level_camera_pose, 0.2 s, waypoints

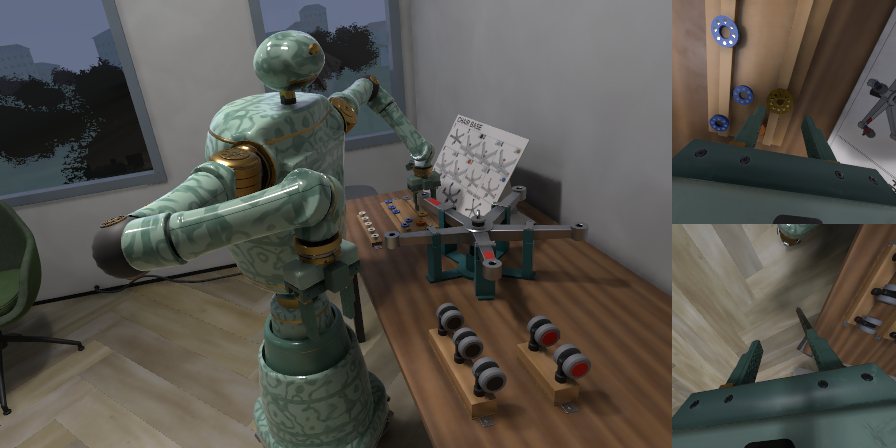R -65 438 597, 0 100 0, 77 0 64, 63. L 243 683 1570, 1 100 -1, 98 -1 21, 52. Base. Camera 737, -5 41 91, 99 13 0
R484609399500600500577500564063 L561671642501600499598499521052 B500500500

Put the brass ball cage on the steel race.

L559674644
